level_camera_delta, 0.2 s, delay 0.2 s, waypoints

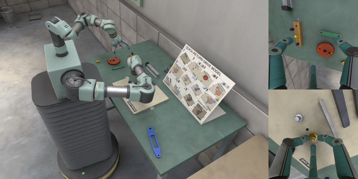R 5 1030 1066, 4 100 3, 85 -2 -53, 27, tips 0 -22 147, 19 11 146, -19 11 146. L -120 923 1390, 26 95 16, -44 26 -86, 122, tips 0 69 146, 60 -34 147, -60 -34 147. Base. Camera 1057, -1 70 72, 100 1 0

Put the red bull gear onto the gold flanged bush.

R503423487500500499526t500484500i515508500m485508500 L443516543485500525501t500500500i500500500m500500500 B500500500
